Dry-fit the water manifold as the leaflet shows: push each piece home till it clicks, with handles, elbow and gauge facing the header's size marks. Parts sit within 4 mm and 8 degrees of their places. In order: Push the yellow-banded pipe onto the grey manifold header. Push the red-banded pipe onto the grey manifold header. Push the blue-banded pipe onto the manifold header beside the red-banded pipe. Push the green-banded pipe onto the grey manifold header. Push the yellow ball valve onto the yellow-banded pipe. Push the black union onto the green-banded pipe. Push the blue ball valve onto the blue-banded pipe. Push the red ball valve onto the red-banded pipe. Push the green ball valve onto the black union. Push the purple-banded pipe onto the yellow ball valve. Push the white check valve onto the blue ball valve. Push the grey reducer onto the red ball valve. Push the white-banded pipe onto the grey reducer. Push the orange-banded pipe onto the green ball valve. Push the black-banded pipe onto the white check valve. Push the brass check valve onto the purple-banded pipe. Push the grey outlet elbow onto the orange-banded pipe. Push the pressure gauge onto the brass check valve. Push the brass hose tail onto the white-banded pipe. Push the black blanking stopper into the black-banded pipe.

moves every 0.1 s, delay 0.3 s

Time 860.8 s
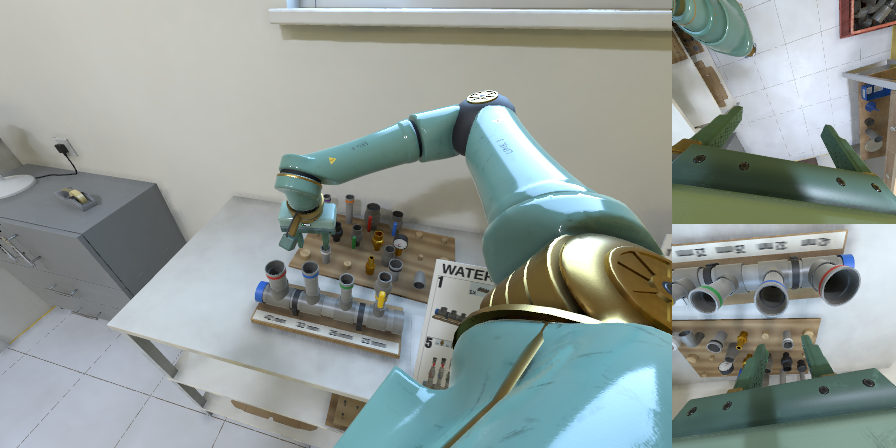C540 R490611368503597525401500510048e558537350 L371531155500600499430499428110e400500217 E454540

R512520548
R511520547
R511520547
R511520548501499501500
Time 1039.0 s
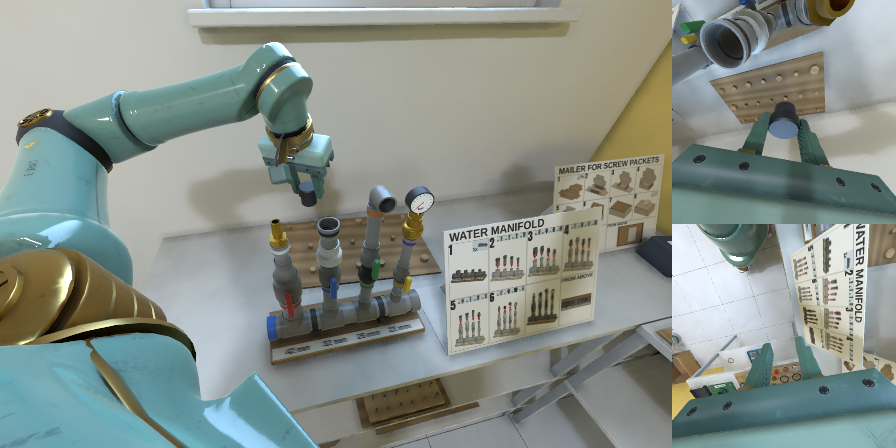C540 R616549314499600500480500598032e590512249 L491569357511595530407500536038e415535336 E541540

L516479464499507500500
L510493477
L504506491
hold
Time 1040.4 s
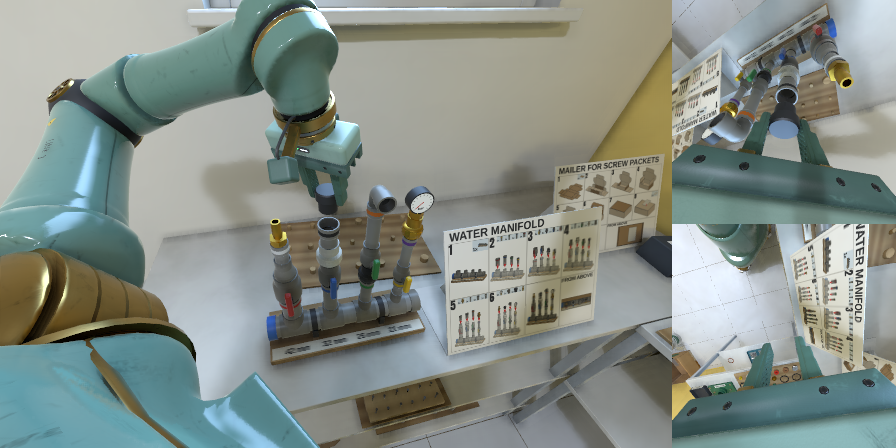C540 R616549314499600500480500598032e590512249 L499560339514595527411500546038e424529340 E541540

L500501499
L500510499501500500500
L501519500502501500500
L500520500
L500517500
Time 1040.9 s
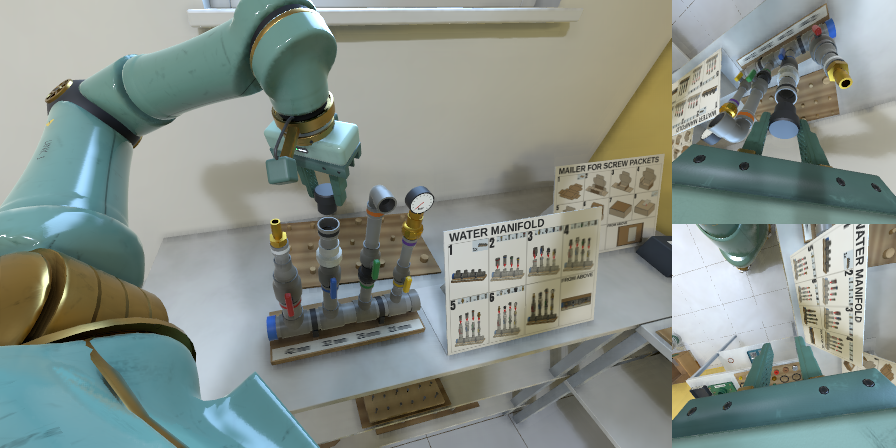C540 R616549314499600500480500598032e590512249 L499561338514595527411500546038e424530340 E541540

L500515499
L500514499
L500514499
L499514499
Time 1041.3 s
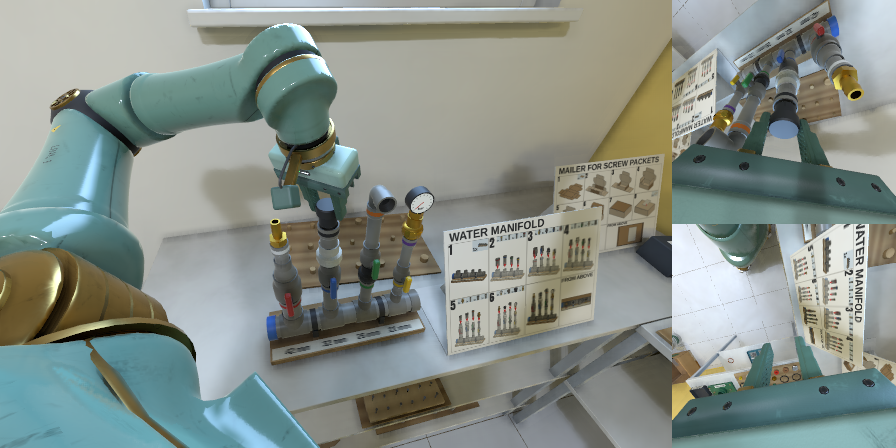C540 R616549314499600500480500598032e590512249 L499569339514595529412499547038e423533340 E541540

L499509499
hold
hold
L500503499
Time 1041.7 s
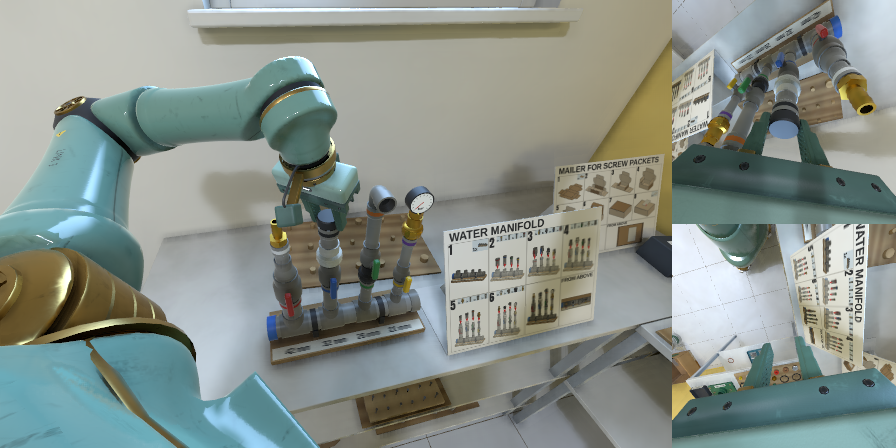C540 R616549314500600500480500598032e590512250 L500573339515594530412499547038e422535340 E541540

L499499499
L499498499
L500498498500500500500
hold
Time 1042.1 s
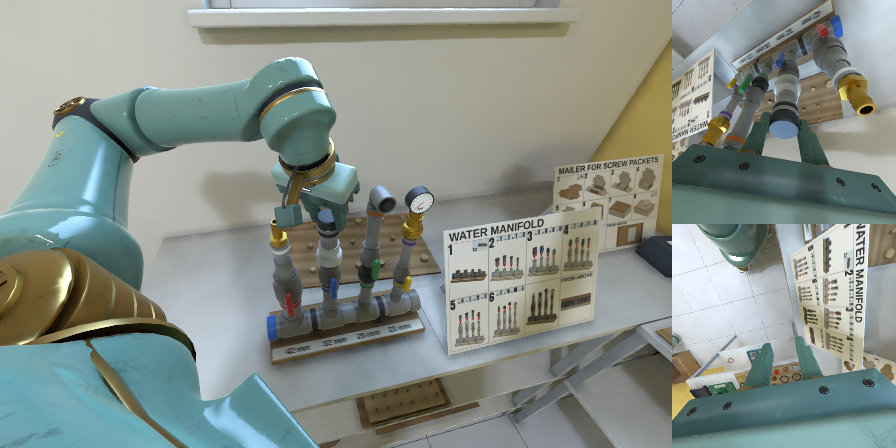C540 R616549314499600500480500598032e590512249 L500573339515595529412499547038e422534340 E541540

hold
L499498498500500500518
hold
hold
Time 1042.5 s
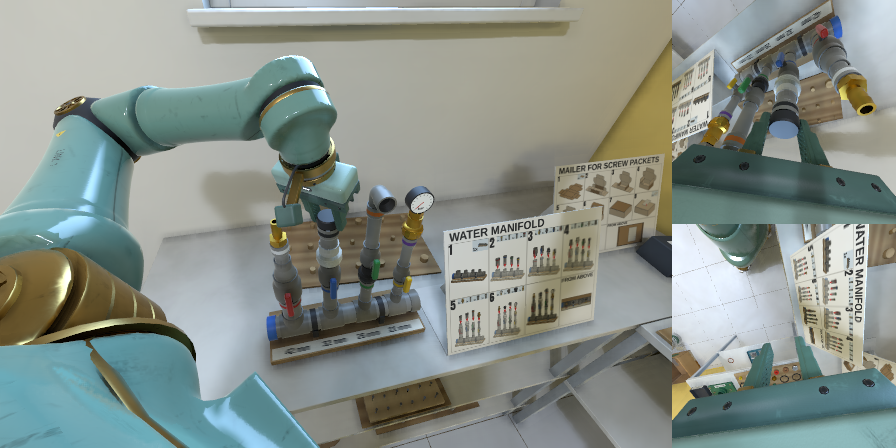C540 R616548314500600500480500598032e590512249 L500573338515595529412499547038e422534340 E541540

hold
L500498500
L500488500
L500476500
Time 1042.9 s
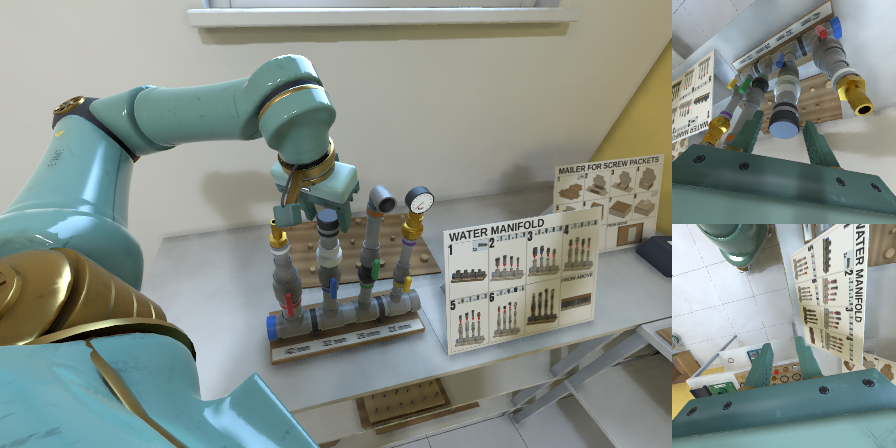C540 R616548314500600500480500598032e590512249 L499572338515595529412499547056e422534340 E541540

L500463499
L500454499
L500450500
L500452500
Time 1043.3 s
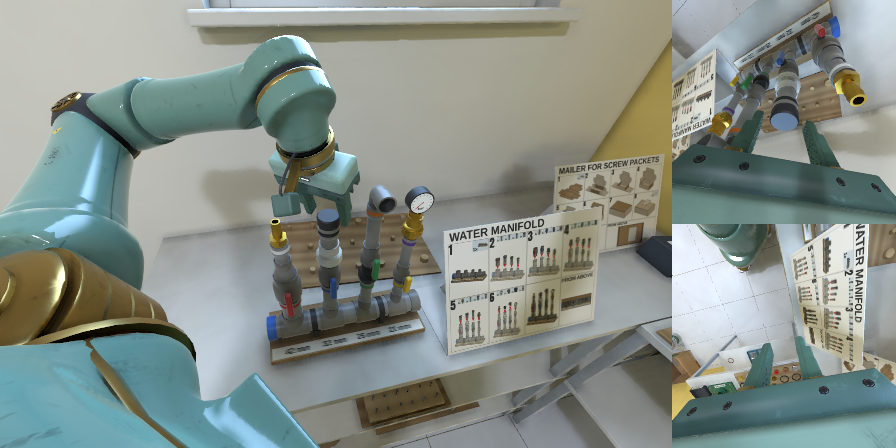C540 R616549314500600500480500598032e590512249 L499566338515595529412499547056e424531340 E541540

L500459499
L500469499
L500482500
hold
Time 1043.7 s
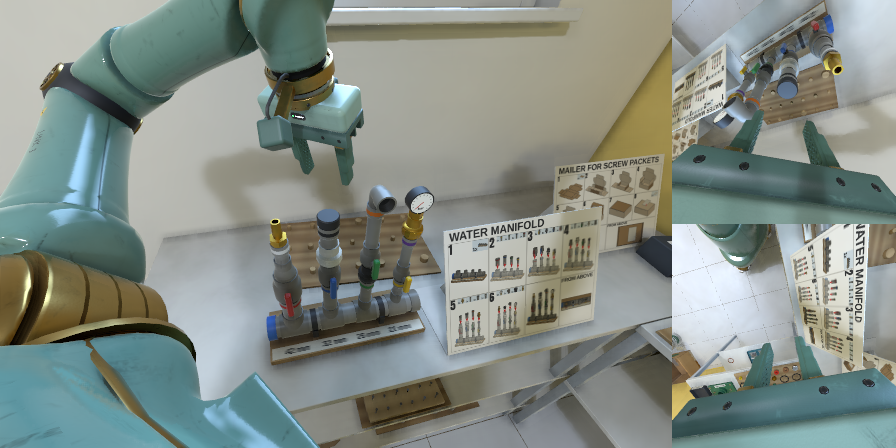C540 R616549314500600500480500598032e590512249 L499545338515595529412500547056e427521340 E541540

hold
hold
hold
hold
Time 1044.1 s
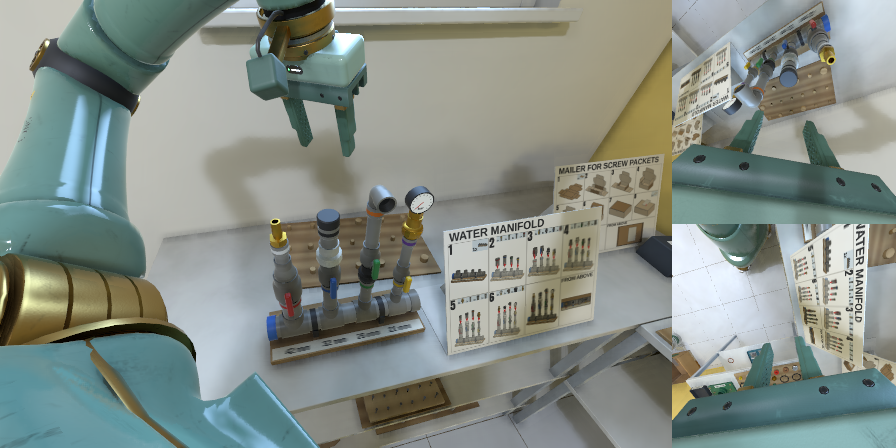C540 R616549314500600500480500598032e590512249 L500539338515595529412499547056e428518339 E541540

hold
hold
hold
hold
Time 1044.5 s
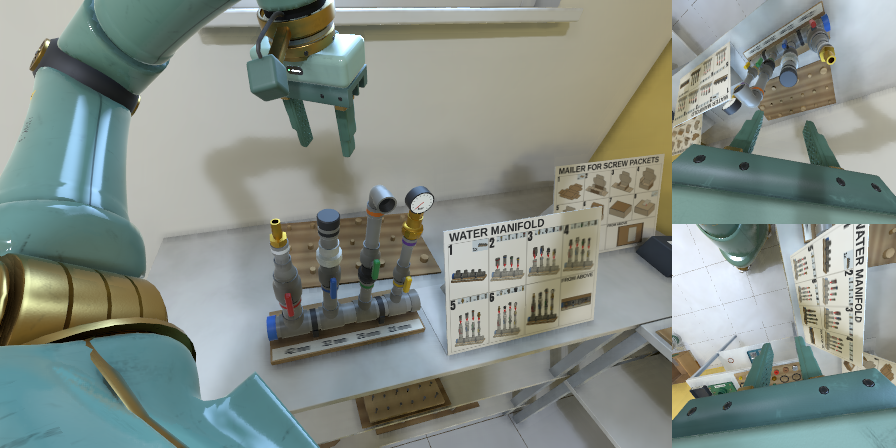C540 R616549314499600500480500598032e590512249 L500539338515595529412499547056e428518339 E541540

hold
hold
hold
hold
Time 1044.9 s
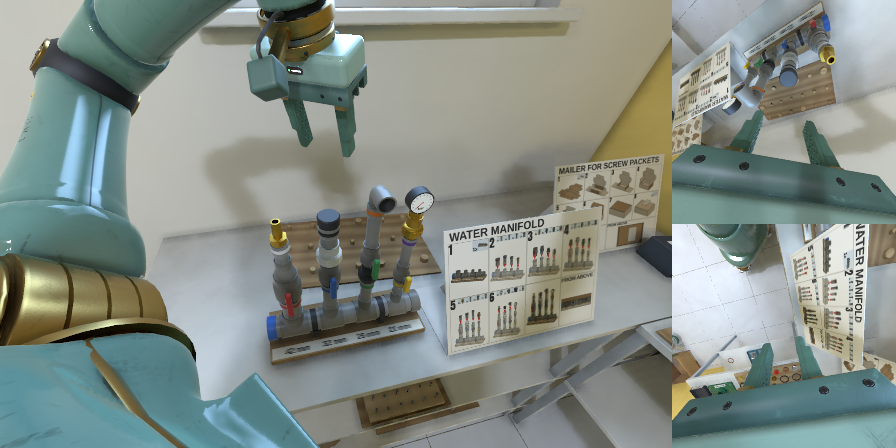C540 R616549314499600500480500598032e590512249 L500539338515595529412499547056e428518339 E541540

done
